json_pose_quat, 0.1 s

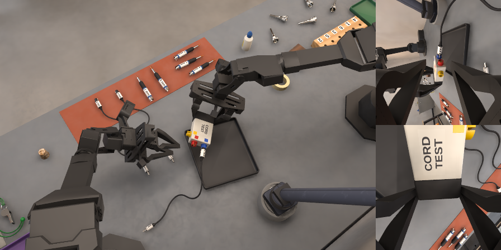R 299 53 89, 9 31 -95, 64 71 29, 58. L 242 193 138, -38 -82 -42, 16 38 -91, 40. Camera -51 368 936, 37 -27 -89, -52 -85 5
{"right": {"position": [0.299, 0.053, 0.089], "rotation": [0.014, -0.346, -0.924, -0.161], "gripper": 0.058}, "left": {"position": [0.242, 0.193, 0.138], "rotation": [0.121, -0.176, -0.823, 0.527], "gripper": 0.040}}

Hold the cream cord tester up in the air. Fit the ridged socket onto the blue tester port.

{"right": {"position": [0.277, 0.030, 0.085], "rotation": [0.016, -0.347, -0.932, -0.106], "gripper": 0.053}, "left": {"position": [0.244, 0.196, 0.140]}}
